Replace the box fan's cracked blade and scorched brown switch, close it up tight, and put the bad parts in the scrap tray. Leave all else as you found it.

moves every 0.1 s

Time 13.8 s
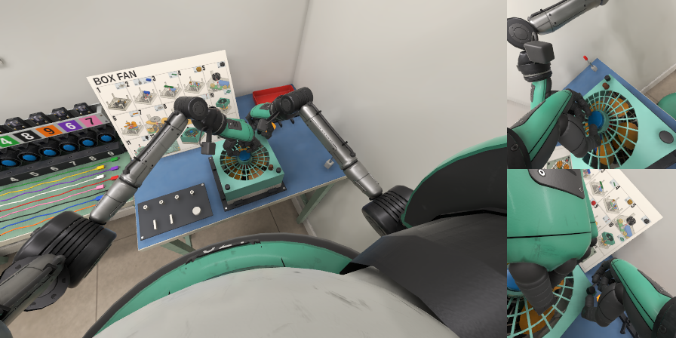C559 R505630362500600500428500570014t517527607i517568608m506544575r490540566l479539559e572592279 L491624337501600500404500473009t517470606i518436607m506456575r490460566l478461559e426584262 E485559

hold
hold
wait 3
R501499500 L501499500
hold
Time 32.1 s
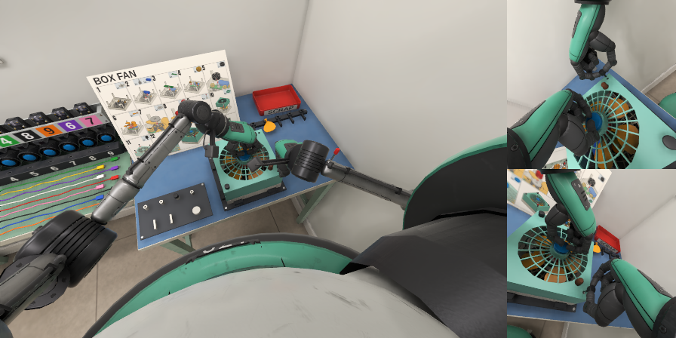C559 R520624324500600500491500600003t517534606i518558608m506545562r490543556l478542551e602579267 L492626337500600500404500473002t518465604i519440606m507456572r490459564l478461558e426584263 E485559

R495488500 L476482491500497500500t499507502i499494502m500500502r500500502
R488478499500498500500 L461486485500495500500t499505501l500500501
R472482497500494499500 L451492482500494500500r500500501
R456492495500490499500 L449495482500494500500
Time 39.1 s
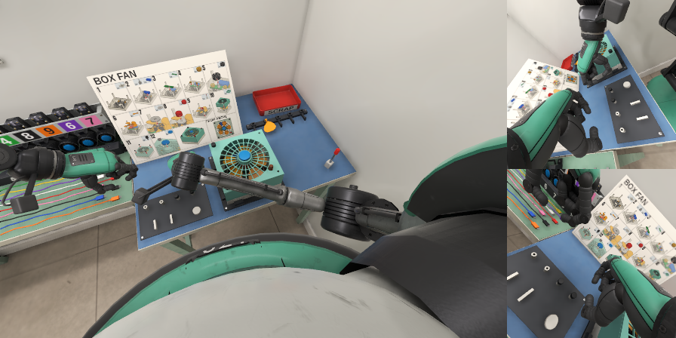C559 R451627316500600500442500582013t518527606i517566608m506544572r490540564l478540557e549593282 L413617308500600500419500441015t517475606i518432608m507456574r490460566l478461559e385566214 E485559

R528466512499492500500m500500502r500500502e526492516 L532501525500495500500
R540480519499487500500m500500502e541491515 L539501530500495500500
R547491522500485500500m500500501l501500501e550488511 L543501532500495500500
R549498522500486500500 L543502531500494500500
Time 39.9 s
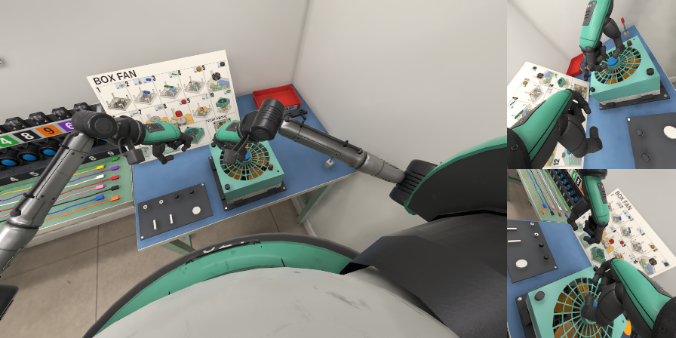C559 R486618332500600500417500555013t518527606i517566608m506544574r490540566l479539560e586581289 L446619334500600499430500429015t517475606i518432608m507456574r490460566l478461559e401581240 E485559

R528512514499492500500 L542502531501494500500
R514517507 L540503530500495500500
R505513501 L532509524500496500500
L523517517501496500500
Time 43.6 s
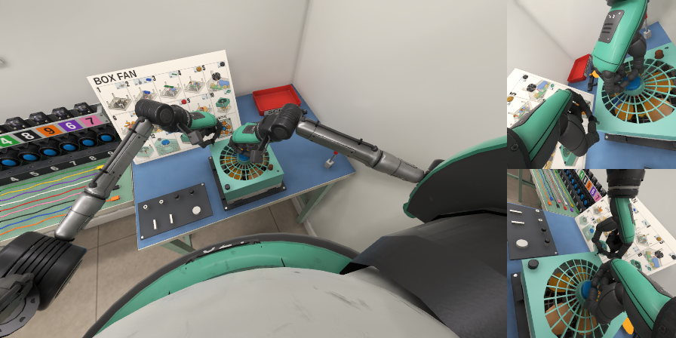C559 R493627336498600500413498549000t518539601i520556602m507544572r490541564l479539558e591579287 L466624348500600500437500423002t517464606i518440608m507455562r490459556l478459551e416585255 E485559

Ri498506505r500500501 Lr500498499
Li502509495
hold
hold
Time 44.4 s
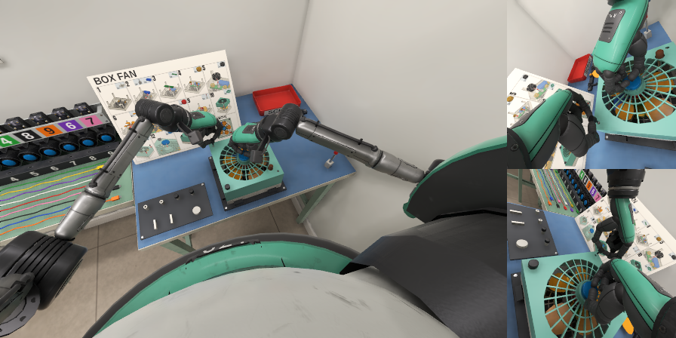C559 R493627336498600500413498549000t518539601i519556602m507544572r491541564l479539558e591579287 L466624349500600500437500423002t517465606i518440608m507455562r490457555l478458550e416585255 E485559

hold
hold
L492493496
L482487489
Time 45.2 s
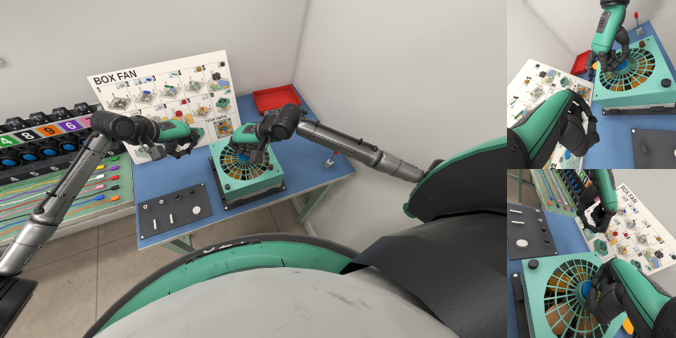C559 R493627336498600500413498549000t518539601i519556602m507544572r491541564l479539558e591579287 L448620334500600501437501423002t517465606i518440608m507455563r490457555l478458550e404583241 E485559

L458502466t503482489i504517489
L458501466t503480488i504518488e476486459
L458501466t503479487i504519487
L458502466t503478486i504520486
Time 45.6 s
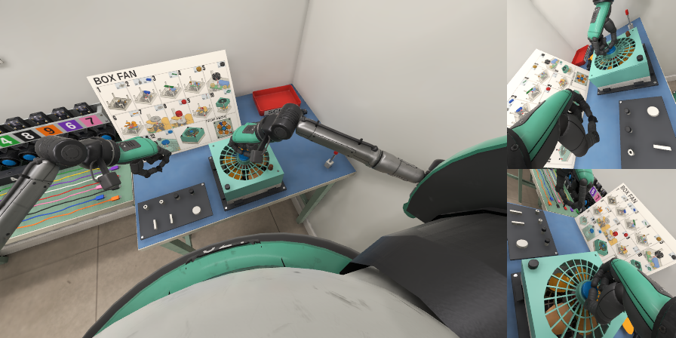C559 R493627336498600500413498549000t518539601i519556602m507544572r491541564l479539558e591579287 L430620319500600501437501423002t517464606i519440608m507455563r490457555l478458550e393577223 E485559

L458504466i504521486
L460508467
L467519474
L476530482
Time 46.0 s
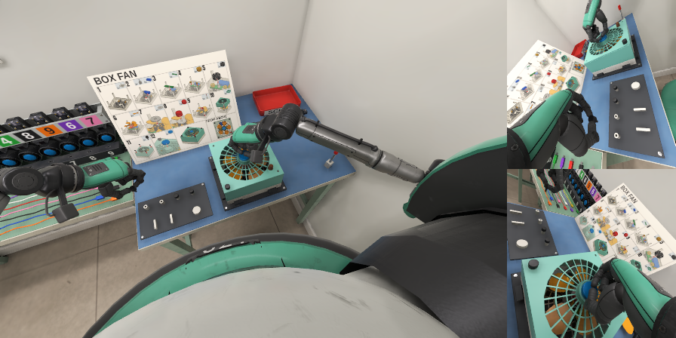C559 R493627336498600500413498549000t518539601i519556602m507544572r491541564l479539558e591579287 L415625306500600501436501423002t517464606i519440608m507455563r490457555l478458550e386565208 E485559

L486539490t504480487i504520487
L495542496t503484491i503516490m500500499
L500538500t502488494i502512493m500499498r499499499
L501530501t502488493m500500499
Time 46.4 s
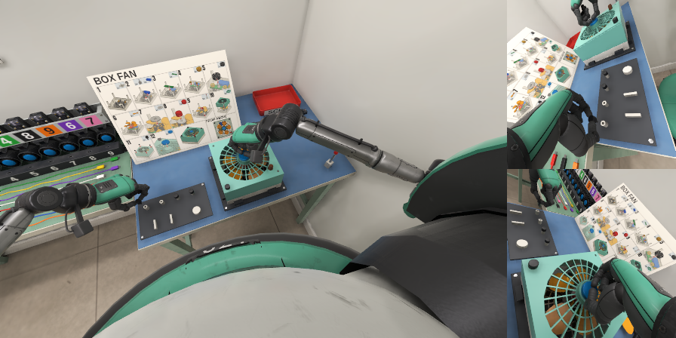C559 R493627336498600500413498549000t518539601i519556602m507544572r491541564l479539558e591579287 L412642304500600500436500423002t517464606i518440608m507454561r490457555l478458550e389570207 E485559

L500517501t502485491i503514491r500499500
Lt502489494i502510494
Lt502490495
Lm500500501
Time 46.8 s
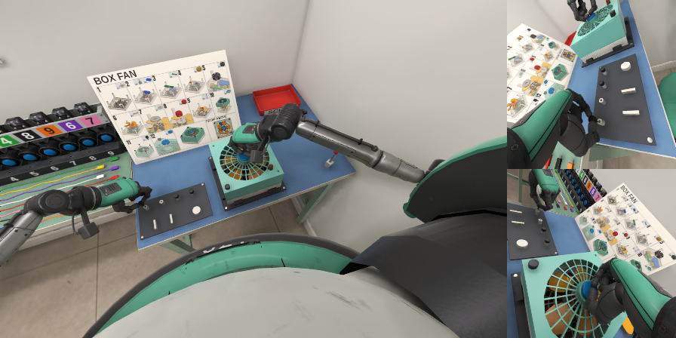C559 R493627336498600500413498549000t518539601i519556602m507544572r491541564l479539558e591579287 L412644304500600500436500423002t518465606i518440608m507455562r490456555l478458550e391572207 E485559

Lr500501500
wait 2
L501500501
L502498500
hold
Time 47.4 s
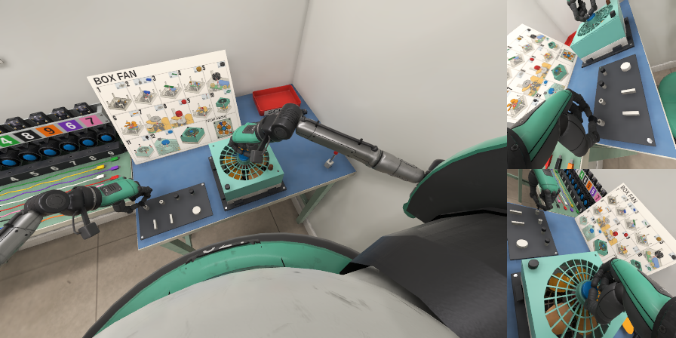C559 R493627336498600500413498549000t518539601i519556602m507544572r491541564l479539558e591579287 L412644303500600500436500423002t518465606i518440608m507455562r490457555l478458550e390572207 E485559

L500501500
L500504501
L500504501
L500503501
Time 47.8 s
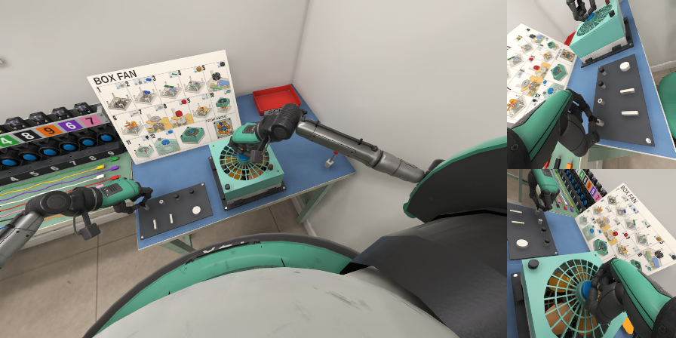C559 R493627336498600500413498549000t518539601i519556602m507544572r491541564l479539558e591579287 L412645303500600500436500423002t518465606i518440608m507455562r490457555l478458550e391572207 E485559

hold
L500502501
L500502501
L500502501
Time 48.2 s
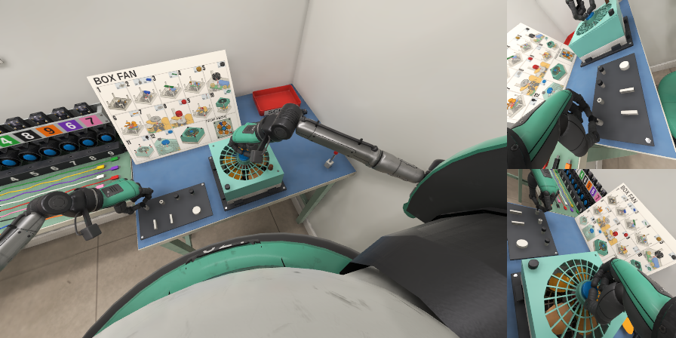C559 R493627336498600500413498549000t518539601i519556602m507544572r491541564l479539558e591579287 L412646303500600500436500423002t518465606i518440608m507455562r490457555l478458550e391573207 E485559

L500502501
L500503501
L500504501
L500504501
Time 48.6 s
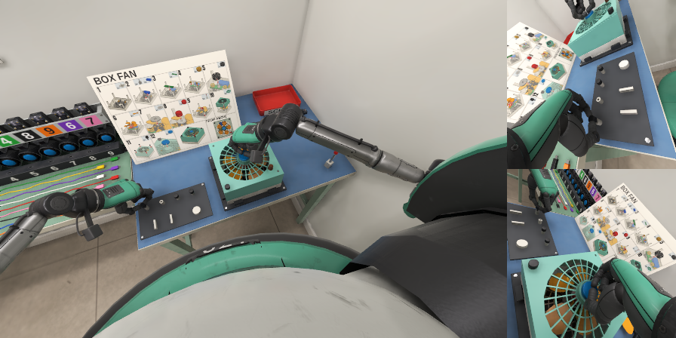C559 R493627336498600500413498549000t518539601i519556602m507544572r491541564l479539558e591579287 L412647303500600500436500423002t518465606i518440608m507455562r490457555l478458550e391573207 E485559

L500504501
L500504501
L500504501
L500503501
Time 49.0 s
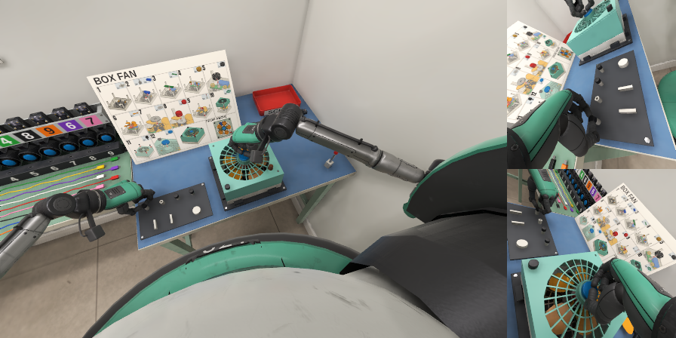C559 R493627336498600500413498549000t518539601i519556602m507544572r491541564l479539558e591579287 L413649303500600500436500423002t518465606i518440608m507455562r490457555l478458550e392574208 E485559

hold
hold
hold
Lt500495497i501505497
Lt499500500i500501500
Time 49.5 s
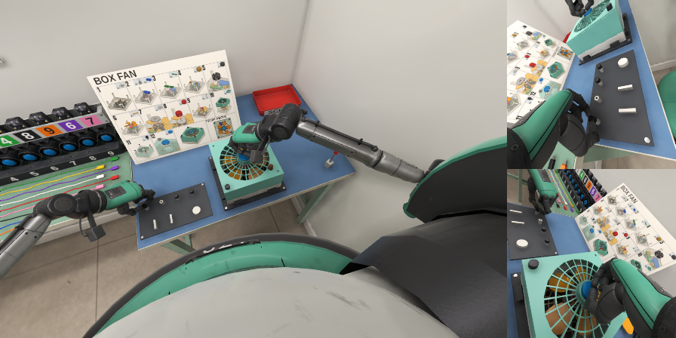C559 R493627336498600500413498549000t518539601i519556602m507544572r491541564l479539558e591579287 L413649303500600500436500423002t518465606i518440608m507455562r490457555l478458550e392574208 E485559

Lt500501500i500499500
Lt501502500i500498500
Lt501502500i500498499
L500498501t500503500i499497500
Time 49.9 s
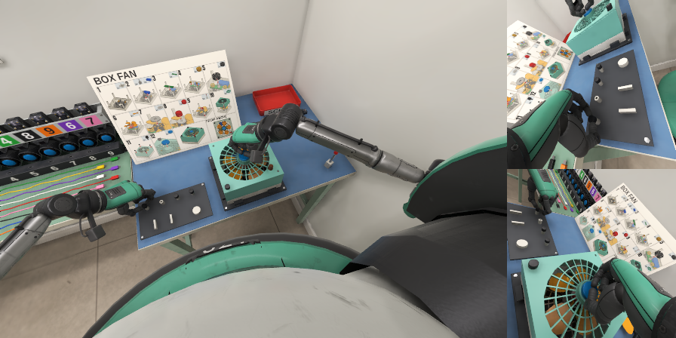C559 R493627336498600500413498549000t518539601i519556602m507544572r491541564l479539558e591579287 L413649303500600500436500423006t518467606i518438608m507455562r490457555l478458550e392574208 E485559

L500487501t499508501i499493500m500501504r500501504l500502503
L500473501m500502507l500501503
L499460501t500504500m500502507r500502507l501502506
L502453501m499500506r500501504l501501503
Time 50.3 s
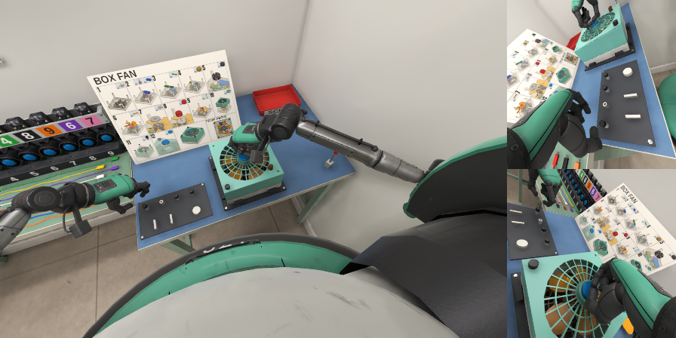C559 R493627336498600500413498549000t518539601i519556602m507544572r491541564l479539558e591579287 L413636303500600501436500423015t517474607i517431608m507457570r490459561l478460555e388569206 E485559

L511452502m499500505
L522458504r500500502l500500502
L535472505t499501500m500500502
L546485507r500500502
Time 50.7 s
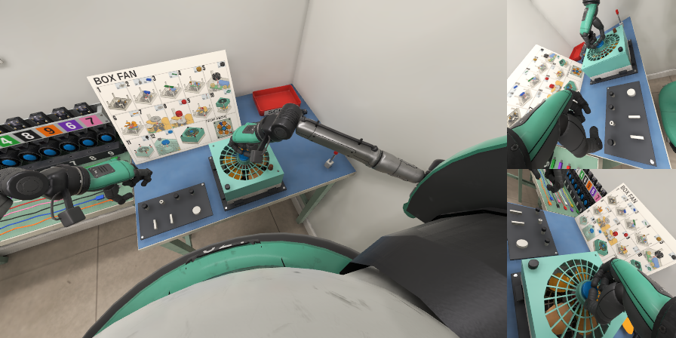C559 R493627336498600500413498549000t518539601i519556602m507544572r491541564l479539558e591579287 L424621305500600500436500423016t517475606i517431608m506457574r490459564l478461558e385564207 E485559

L552494508r500500502l500500502
L553498508
L552500507
L552500507l501500501
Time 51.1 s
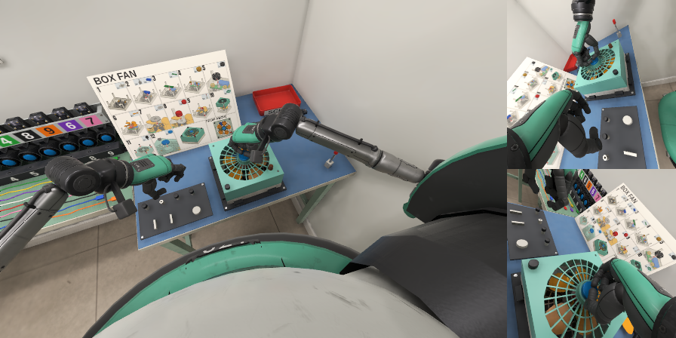C559 R493627336498600500413498549000t518539601i519556602m507544572r491541564l479539558e591579287 L447620307500600500436500423016t517475606i517431608m506457574r490459566l478461559e392575214 E485559

L552500507
L552500507500499499500
L552500507
L550501507e535524522
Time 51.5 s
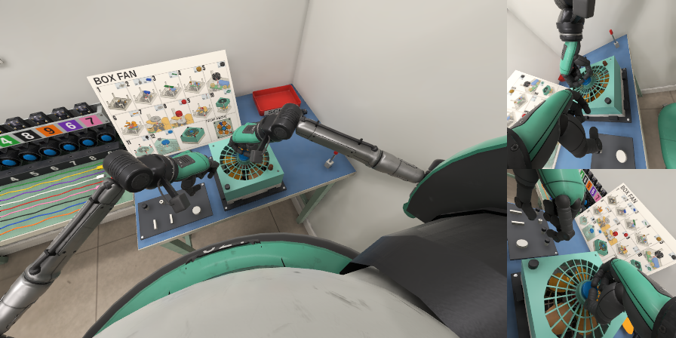C559 R493627336498600500413498549000t518539601i519556602m507544572r491541564l479539558e591579287 L469620310500600500437500422016t517475606i517431608m506457574r490459566l479461560e404586224 E485559

L542507506e531519516
L531515505e523512509
L517521503500500500500
L505522501
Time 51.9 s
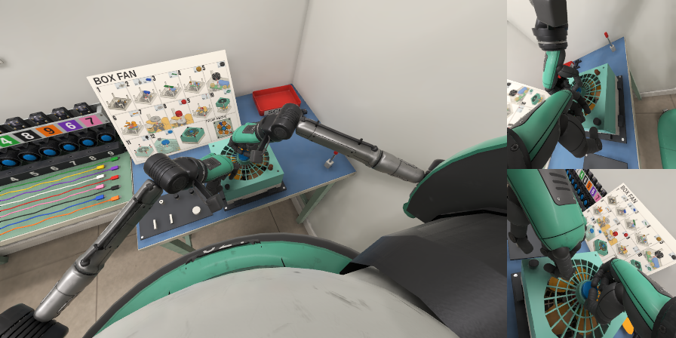C559 R493627336498600500413498549000t518539601i519556602m507544572r491541564l479539558e591579287 L480627311500600500437500422016t517475606i517431608m506457574r490459566l479461560e414592229 E485559

L500515501
L499506501
hold
hold
hold
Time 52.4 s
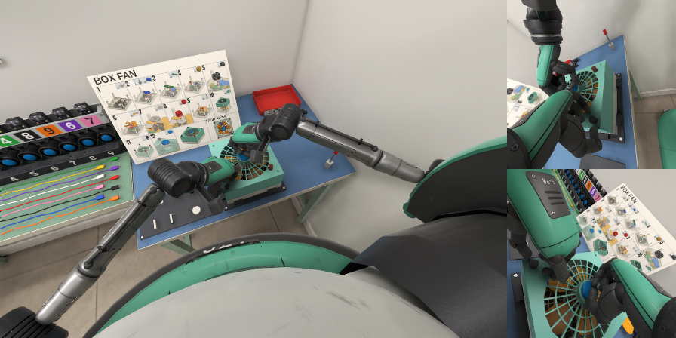C559 R493627336498600500413498549000t518539601i519556602m507544572r491541564l479539558e591579287 L480629312500600500437500422016t517475606i517431608m506457574r490459566l479461560e414593228 E485559

L500502500t501495500i501505500
L501505499500501500500
Li501505500
Li500505500
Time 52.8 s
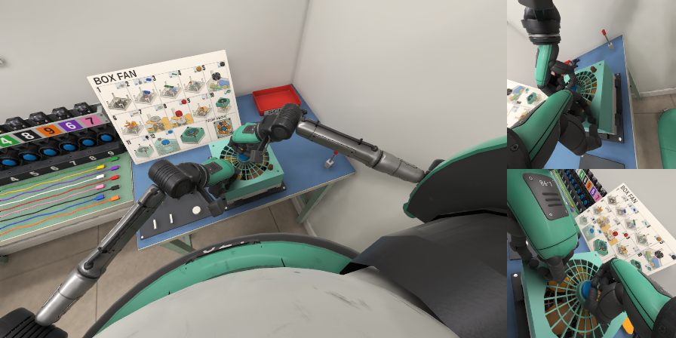C559 R493627336498600500413498549000t518539601i519556602m507544572r491541564l479539558e591579287 L480630311500600500436500423009t517471606i518436608m506457574r490459566l479461560e414593227 E485559

Li500505500
Lt500498500i500505500
Lt500497500i500504500
Lt500496500i500499500
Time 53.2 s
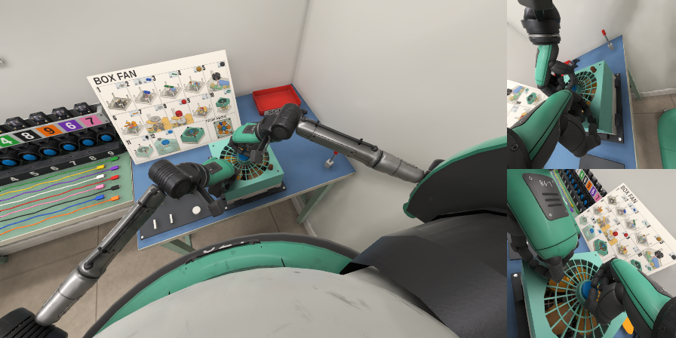C559 R493627336498600500413498549000t518539601i519556602m507544572r491541564l479539558e591579287 L480630311500600500436500423005t517468606i518441607m506457574r490459566l479461560e414593227 E485559

Lt500496500i500499500
Lt501498499i501503499
Lt501490495i502512494m500500498r500500498l500500498
Lt503482490i504519489m500500497r500500497
Lt503480488i505520487m500500497l501500497
L500500501t503479488i505521487m500500497r500500497
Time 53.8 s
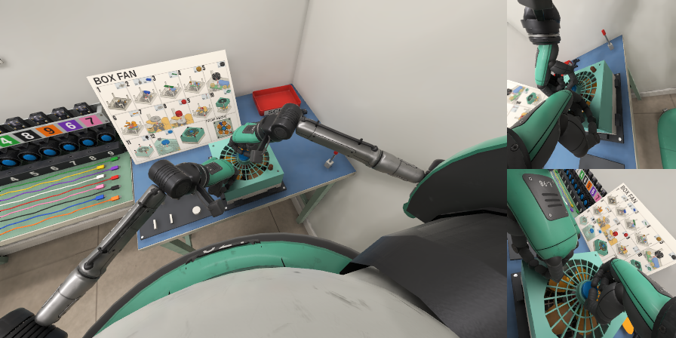C559 R493627336498600500413498549000t518539601i519556602m507544572r491541564l479539558e591579287 L480630311500600500436500423002t517466606i518441607m506457571r490459563l479461558e414593227 E485559

L500497501t503479487m500500497r500500497l501500498
L500495501m500500497l500500498
L500493501i505521485m500500497r500500497l500500498
L500490500
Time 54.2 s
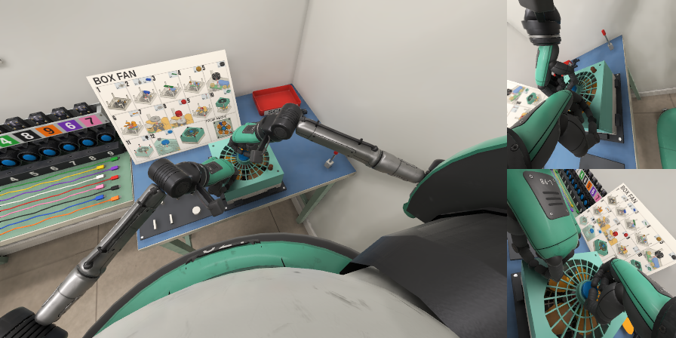C559 R493627336498600500413498549000t518539601i519556602m507544572r491541564l479539558e591579287 L480629311500600500436500423002t518466607i518442609m506457568r491459560l479461555e414593227 E485559

L500487501i505521483m500500497r499499497l500500498
L499486501
L499490501
L500496501m500499498r500499498l500499498
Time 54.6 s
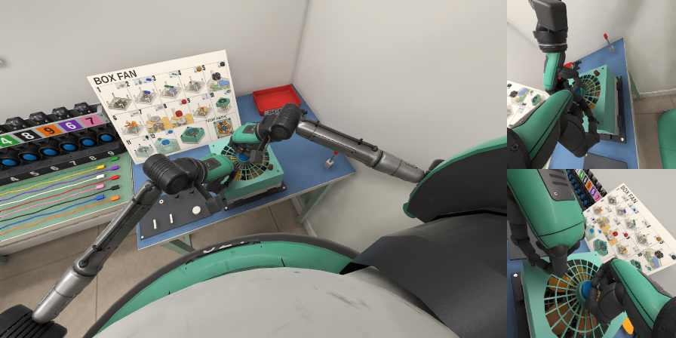C559 R493627336498600501413498549000t518539601i519556602m507544572r491541564l479539558e591579287 L480625311500600500436500423002t518466607i518441609m506457565r490459557l479460553e414592229 E485559

hold
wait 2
Lm500499499r500499500l500499500
hold
hold
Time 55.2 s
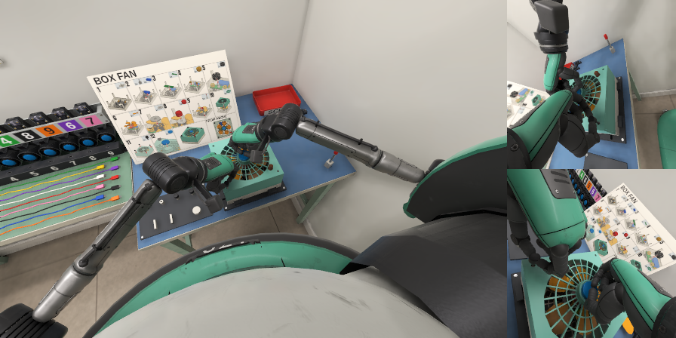C559 R493627336498600500413498549000t518539601i519556602m507544572r491541564l479539558e591579287 L481624311500600500436500423003t518466607i518441609m506455562r490457556l478459551e414592229 E485559

R502511499e496507493
Re490517483
Re483525475
Re479528471
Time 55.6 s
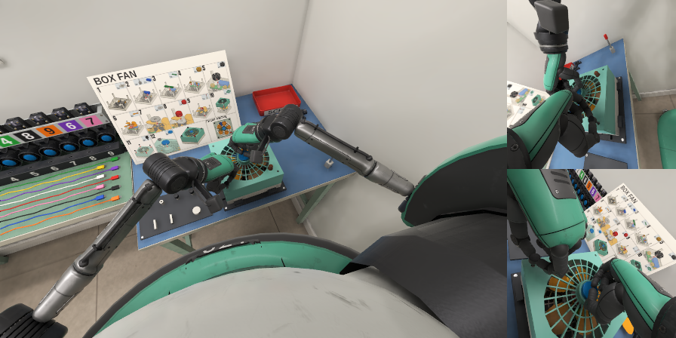C559 R493627336498600500413498549000t518539601i519556602m507544572r491541564l479539558e587585282 L480624311500600500436500423003t518466607i518441609m506455562r490457556l478458551e414592229 E485559

R501511499e475527470
Re471525469
Re468522469
Re465519469
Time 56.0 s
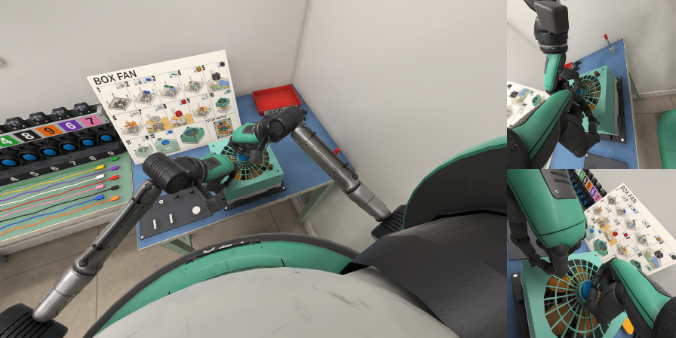C559 R493627336498600500413498550000t518539601i519556602m507544572r491541564l479539558e575595270 L480624311500600500436500423003t518466607i518441609m506455562r490457556l478458551e414592229 E485559

Re463516469
Re460513470
R501512499500499498500e458509472
Re466505478
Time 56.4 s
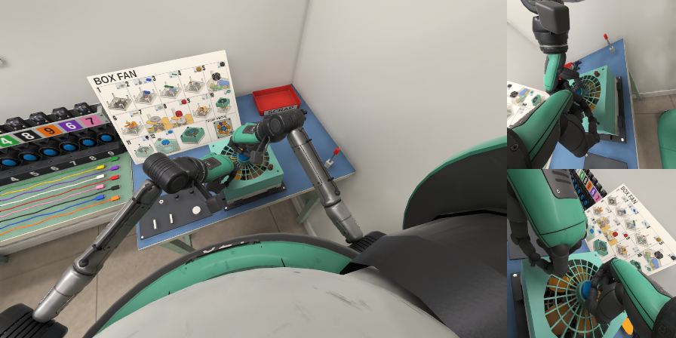C559 R493627337498600501413498549000t518539601i519556602m507544572r491541564l479539558e558600259 L480624311500600500436500423003t518466607i518441609m506455562r490457556l478458551e414592229 E485559

hold
hold
R503498499e509500505 L491492502
R505484498498501499500t500493505i499507505m500500501l500500501e521498513 L480485502
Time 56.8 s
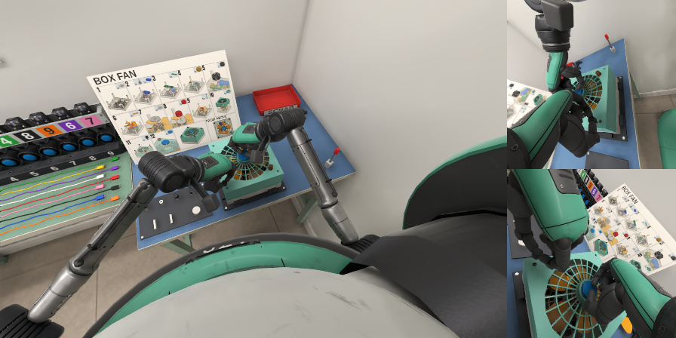C559 R494625336500600500413500549003t518534605i518560606m507544572r491541564l479539558e555600257 L478622311500600500437500423003t518466607i518441609m506455562r490457556l478458551e413592228 E485559

R514478500499507500500t500493503i499506503m500500502r500500501e530496512 L465488500
R526479500500513500500t499495501i499505501l500500502e533495504 L453496497
R534485499500516500500t499496500r500499501e527497492 L448500495
R538490499500517500500t500498500 L447500496
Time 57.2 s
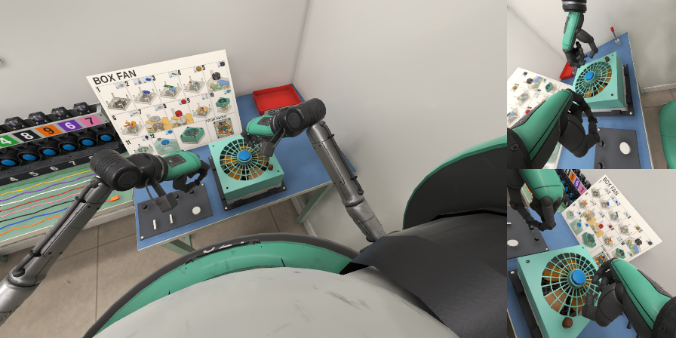C559 R506617336499600500424499565012t517528606i517566608m507544574r491540566l479539560e568599258 L458620310500600500437500423003t518466607i518441609m506455562r490457556l478458551e401584222 E485559

R539493500500518500500i500501500 L447500497
R539493501500518500500 L447501497
R539493501500518500500 L447503497
R539493500499519499500 L450507497
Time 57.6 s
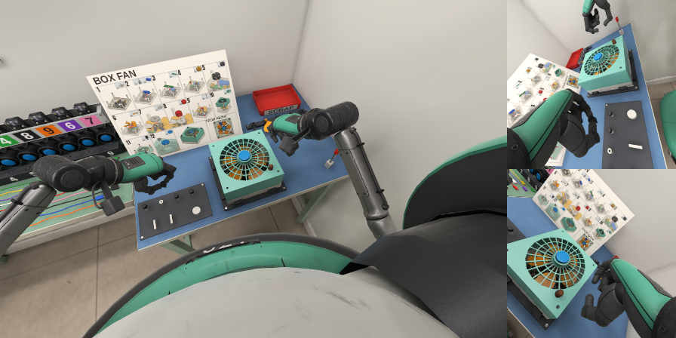C559 R523614336499600500444499583012t517528607i517566608m507544574r491540566l479539560e573598249 L435620308500600500437500423003t518466607i518441609m506455562r490457556l478458551e390573213 E485559

R538493500499519499500 L459519497e494489488
R538493501500518500500 L470531498
R539494501500518500500 L484539499
R538494501500517499500 L495541500
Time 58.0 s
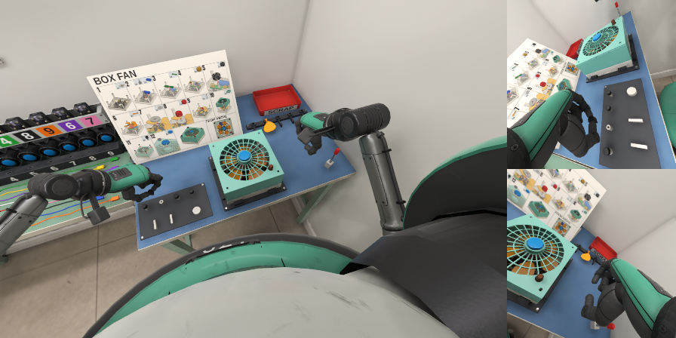C559 R539612336499600500469500595012t517528607i517566608m507544574r491540566l479539560e574597243 L425634307501600500436500423003t518466607i518441609m506455562r490457556l478458551e389571210 E485559

R531495500500514499500 L500536500
R522496500500511499500 L501528500
R511498500e505499499 L500516500
Re505499501
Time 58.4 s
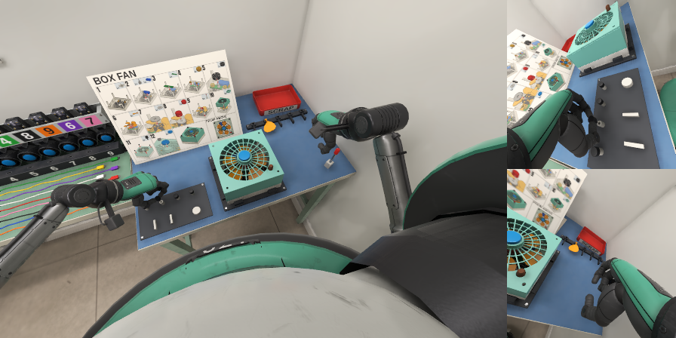C559 R547610336500600500482500598012t517528607i517566608m507544574r491540566l479539560e575597240 L424644307500600500436500423003t518466607i518441609m506455562r490457556l478458551e393576211 E485559

R501500500500500500500 L500500500
hold
hold
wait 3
L500499499t502480487i505522482
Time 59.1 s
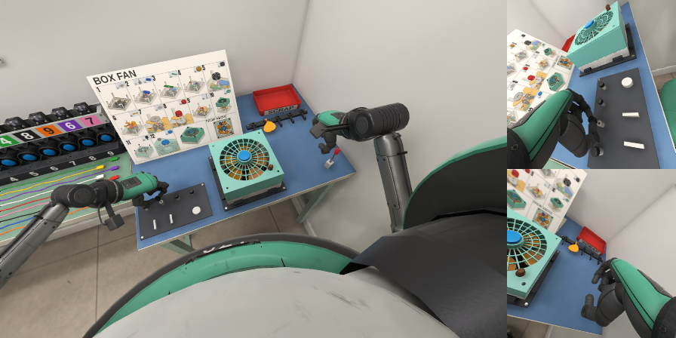C559 R548610336500600500482500598012t517528607i517566608m507544574r491540566l479539560e575597240 L425644307500600500436500423003t518466607i518441609m506455562r490457556l478458551e393576211 E485559

hold
hold
hold
L500501500t502484490i503516490r500499499l500499499
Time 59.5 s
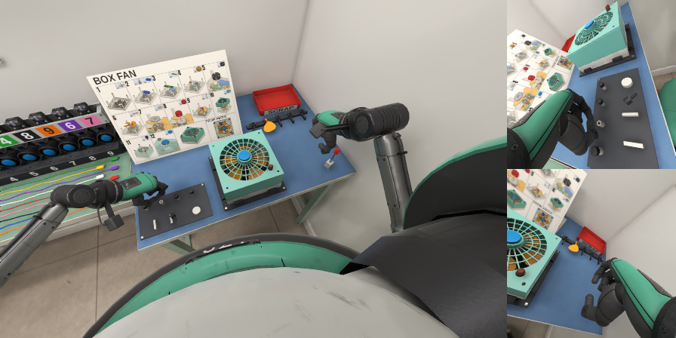C559 R548610336500600500482500598012t517528607i517566608m507544574r491540566l479539560e575597240 L425644307500600500436500423000t518460603i520449604m506455562r490457556l478458551e393576211 E485559

L501502500t502487493i502511494
L500500500t500503503i499498504m500502512r500503510l501503508
Lt500499503i499500503l501503509
Lt500498502
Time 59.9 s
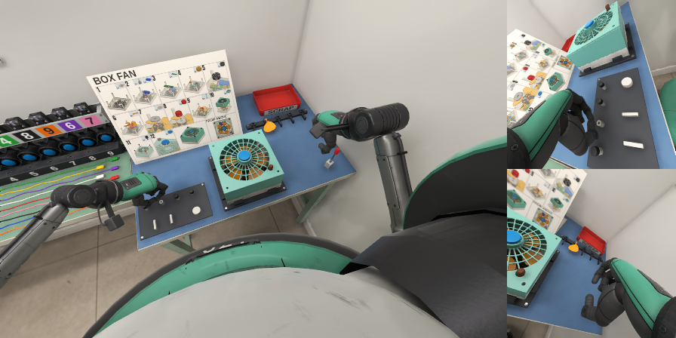C559 R548610336500600500482500598012t517528607i517566608m507544574r491540566l479539560e575597240 L424644307500600500436500423000t517461606i519448607m506457571r490460563l479461557e393576211 E485559

Lt500498500i500500501
Lt501491495i502509495m500499499r500499499l500500499
Lt502485490i503515490m500500497r500500497l501500497
Lt502490494i502510494m500500497r500500497
